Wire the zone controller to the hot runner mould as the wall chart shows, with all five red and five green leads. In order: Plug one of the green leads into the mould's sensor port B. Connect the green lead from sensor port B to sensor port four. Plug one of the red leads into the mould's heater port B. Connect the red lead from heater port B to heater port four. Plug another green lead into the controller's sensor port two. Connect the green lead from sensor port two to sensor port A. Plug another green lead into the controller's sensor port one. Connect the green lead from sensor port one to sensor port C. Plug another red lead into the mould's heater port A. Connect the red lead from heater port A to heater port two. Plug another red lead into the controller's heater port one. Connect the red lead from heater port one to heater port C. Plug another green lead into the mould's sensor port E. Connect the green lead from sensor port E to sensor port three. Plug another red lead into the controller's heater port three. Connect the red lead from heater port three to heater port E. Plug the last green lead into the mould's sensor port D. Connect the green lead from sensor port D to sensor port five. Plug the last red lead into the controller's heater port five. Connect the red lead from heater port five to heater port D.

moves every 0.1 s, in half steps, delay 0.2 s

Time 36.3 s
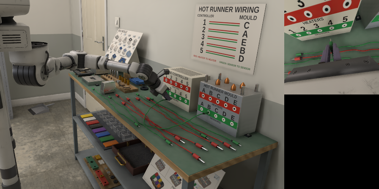C519 R543610560560571537553500415011e421562565

R514502507
R504500505
hold
hold
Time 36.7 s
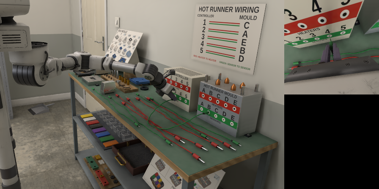C519 R547610562561571536551500414011e424563564

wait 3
R505500503500502500500
R509502508
R513502509500502500500
R512500508
R513498506
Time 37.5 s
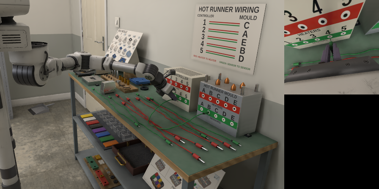C519 R548611563561571536550500414011e425563563

R513500509
R516500509
R518500510
R518500510
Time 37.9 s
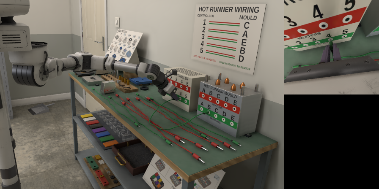C519 R551611564561571535550500413011e427563563

R519500511
hold
hold
R503498502
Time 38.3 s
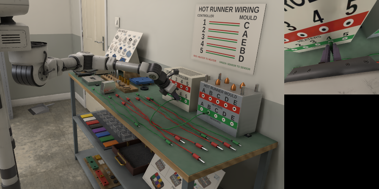C519 R553611565560572535550500414011e428563562

R496498499
R495498497
hold
hold
